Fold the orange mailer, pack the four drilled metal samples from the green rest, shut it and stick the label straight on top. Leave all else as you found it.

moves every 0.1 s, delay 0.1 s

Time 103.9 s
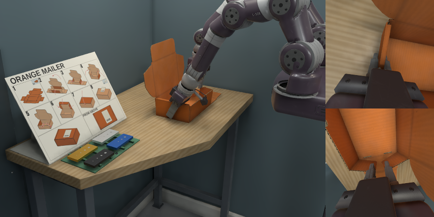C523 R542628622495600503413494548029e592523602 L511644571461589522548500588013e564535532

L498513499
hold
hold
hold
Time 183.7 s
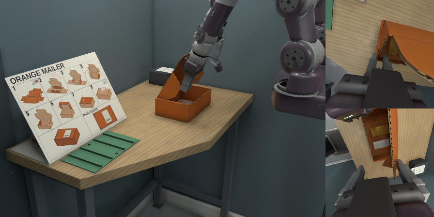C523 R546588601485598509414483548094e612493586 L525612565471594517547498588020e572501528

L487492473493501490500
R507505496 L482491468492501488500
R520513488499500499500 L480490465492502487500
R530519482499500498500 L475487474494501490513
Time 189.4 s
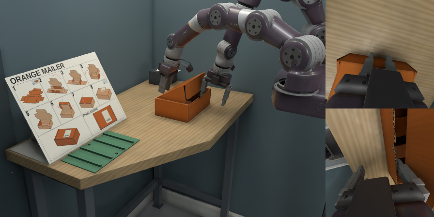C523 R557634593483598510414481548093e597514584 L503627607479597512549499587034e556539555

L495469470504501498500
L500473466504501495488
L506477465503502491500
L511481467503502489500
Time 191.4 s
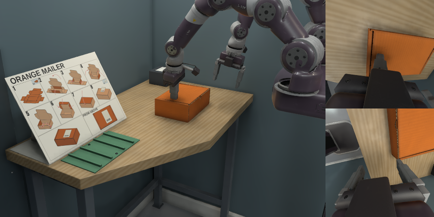C523 R571616599486599507414485548094e610496588 L515626578503597523549479585000e553520536

R506478545498500496500
R505480542498500496500 L501503500
R503487527
hold
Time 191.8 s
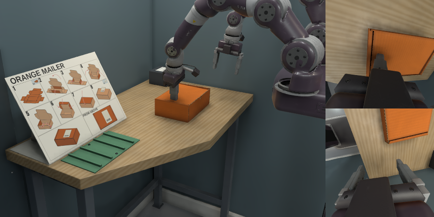C523 R573607616491600504413491548094e615493597 L515627578502597522549479585000e552521536

R501498501
hold
L501500499
R500500500 L500487498
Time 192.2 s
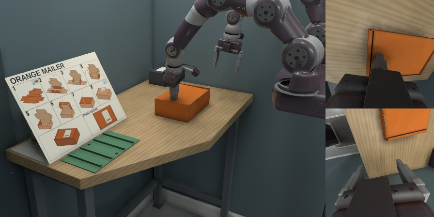C523 R573606619492600504413491548094e615493598 L515627578503597522549479585000e552521536

L498473494
L493469484502500501500
L489476472504500501500
L483481463505501501500
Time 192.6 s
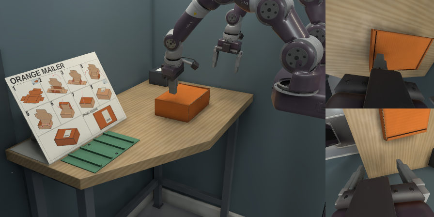C523 R573606619492600504413491548094e615493598 L513618574502597524549478584000e554515533

L481484461504501501500
L488490473
L496496490501500500500
hold
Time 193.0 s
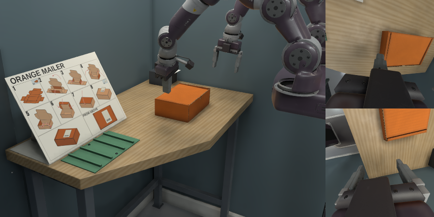C523 R573606619492600504413491548094e615493598 L507613562501596529550474583000e553510523

hold
hold
hold
R501499500500501500500
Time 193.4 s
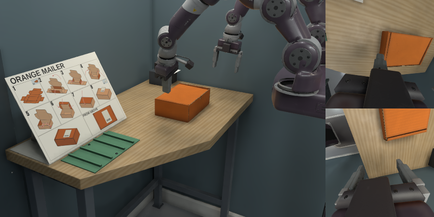C523 R573606619492600504413491548094e615493598 L507613562501596530550474582000e552510522

R499500502501503501500
R496501505501507502500
R493503508501512504500
R489504513501518507500
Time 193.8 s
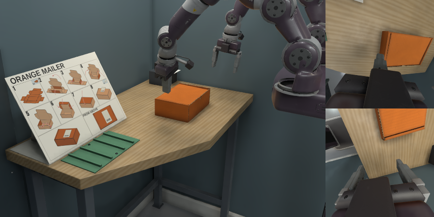C523 R572607620491599506417489554094e615493598 L507613561501596529550474582000e552510522

R486505517501523509500
R483505520501528510500
R481506523500532513500
R479506525498535515500
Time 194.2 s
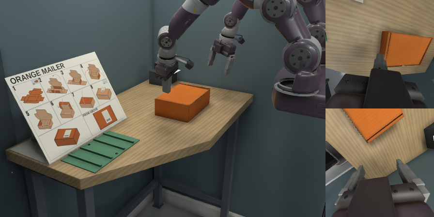C523 R565609628481598512443479580094e612496601 L507613562501596529550474582000e552510522

R477505528497538518500
R476505530495541520500e488511515 Le499502500
R476504531493542523500e489513517
R476504533491543525500e489514517 L501499499e500502500
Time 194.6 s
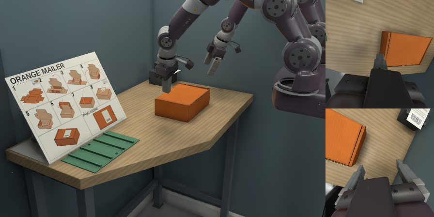C523 R556612638468593520492477597094e608501606 L507613562501596530550474582000e553511522

R477503533488542527500e495510510 Le499500501
R478501532485541529500
R480501530483539530500
R482500529482538531500
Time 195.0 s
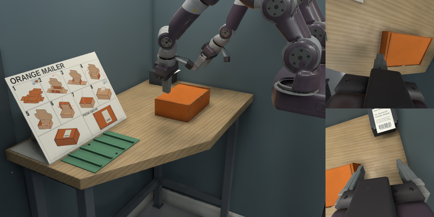C523 R545614653449580531560507580094e605507613 L507613561501596529550474582000e553510522

R484499527481535531500
R486498524480531530500
R489497522479527529500
R491496520479524528500
